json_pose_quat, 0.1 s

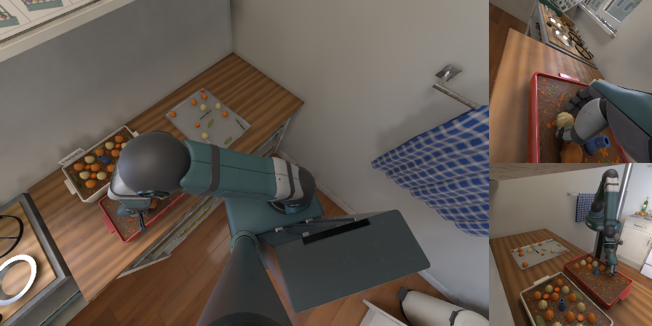R 161 581 57, -2 2 -100, 22 97 1, 39, tips 15 20 124, 21 74 125, 4 74 125. Base. Camera -6 160 790, 35 -9 -93, -25 -97 0
{"arm": {"position": [0.161, 0.581, 0.057], "rotation": [0.009, -0.113, -0.994, -0.008], "gripper": 0.039, "thumb": [0.015, 0.020, 0.124], "index": [0.021, 0.074, 0.125], "middle": [0.004, 0.074, 0.125]}, "base": [0.000, 0.000, 0.000]}

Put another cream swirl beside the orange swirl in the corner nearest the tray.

{"arm": {"position": [0.169, 0.575, 0.089], "rotation": [0.009, -0.121, -0.993, -0.008], "middle": [0.004, 0.073, 0.125]}, "base": [0.000, 0.000, 0.001]}
